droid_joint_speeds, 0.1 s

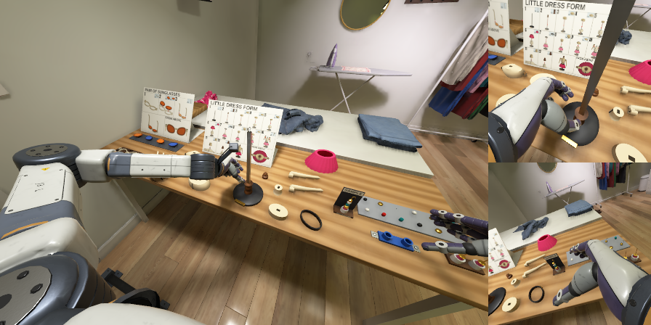R joints -1 40 25 133 -118 72 -117, 479 -292 215, 35 74 -57, 91 -43 0, 96, tips 15 -12 123, 21 106 124, 4 106 125, -13 107 122, -28 104 102. L joints 82 68 -97 124 33 -56 125, 556 234 121, 33 -50 -80, -81 -59 4, 50, tips 15 -14 125, 24 -79 126, 7 -79 125, -10 -40 66, -21 -40 59. Torso joints 591. Base. Head 23 39. Camera 128 34 573, 71 31 -63, 40 -92 0

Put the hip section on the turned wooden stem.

[0.00, 0.00, 0.00, 0.00, 0.00, 0.00, 0.00, 0.00, 0.000, 0.000, 0.000, 0.000, 0.000, 0.000, 0.000, 0.000, 0.000, 0.000, 0.000, 0.000, 0.000, 0.000, 0.000, 0.00, 0.00, 0.00, 0.00, 0.00, 0.00, 0.00, 0.14, -0.001, 0.098, -0.007, -0.010, -0.081, -0.007, -0.010, -0.095, 0.003, -0.020, -0.100, 0.252, 0.000, -0.010, 0.190, 0.000, 0.000, 0.000, 0.00, 0.00, 0.00]
